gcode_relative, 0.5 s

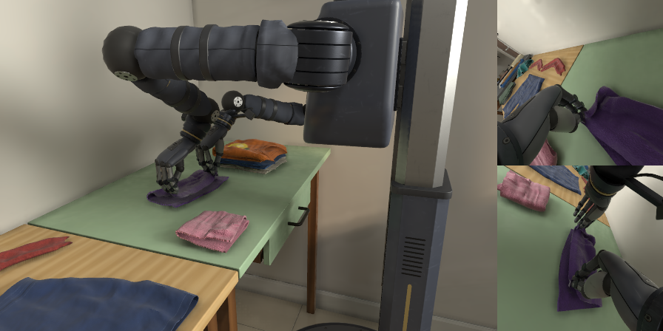R 459 -94 848, 0 1 -100, 43 90 1, 0, tips 18 41 124, 23 52 126, 8 52 126, -12 47 122, -28 49 109. L 482 85 855, 0 0 -100, -60 -80 0, 0, tips 15 -50 121, 23 -59 126, 3 -53 125, -12 -48 122, -28 -50 109. Base. Camera -70 824 1201, 39 -87 -31, -92 -39 -4

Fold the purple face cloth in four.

T1 G91 G1 X-14.7 Y-0.1 Z-18.4
T2 G91 G1 X-13.5 Y0.4 Z-18.0 A0.0 B0.0 C1.2 S0.0
